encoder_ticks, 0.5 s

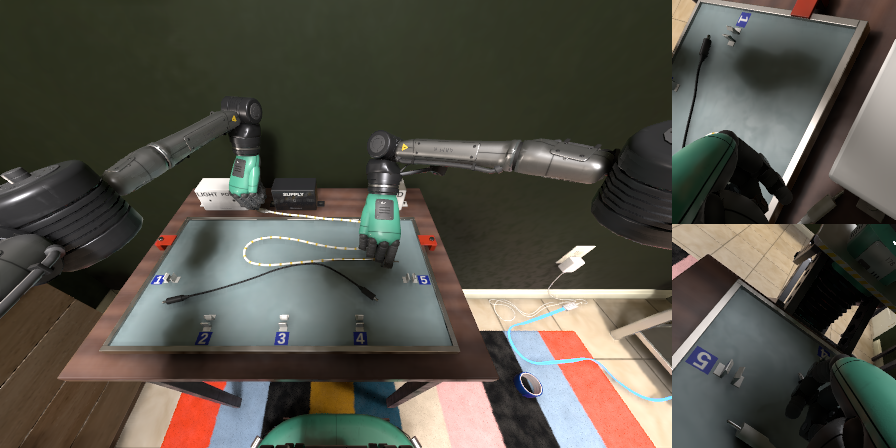R joints 105 25 -108 77 -53 97 53, 461 -100 31, 0 1 -100, -100 8 0, 14, tips 17 27 106, 17 68 108, 6 43 75, -10 40 66, -21 40 59. L joints 92 20 -76 43 -100 108 -5, 632 208 40, 27 -22 -94, 85 -40 34, 11, tips 15 -28 124, 15 -65 125, 6 -44 74, -10 -40 66, -21 -39 59. Torso joints 191. Base. Head 0 35. Camera 170 0 431, 69 0 -72, 0 -100 0
3241,2335,821,2922,1450,3155,2648,14,17,27,106,17,68,108,6,43,75,-10,40,66,-21,40,59,3096,2274,1179,2539,908,3282,1990,11,15,-28,124,15,-65,125,6,-44,74,-10,-40,66,-21,-39,59,191,0,0,2048,2049,2449

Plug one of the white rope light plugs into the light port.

3240,2336,820,2922,1448,3155,2646,14,17,27,106,17,68,107,6,43,75,-10,40,66,-21,40,59,3094,2270,1179,2536,907,3280,1990,11,14,-28,124,14,-65,125,6,-44,74,-10,-41,66,-21,-39,60,191,0,0,2048,2050,2449
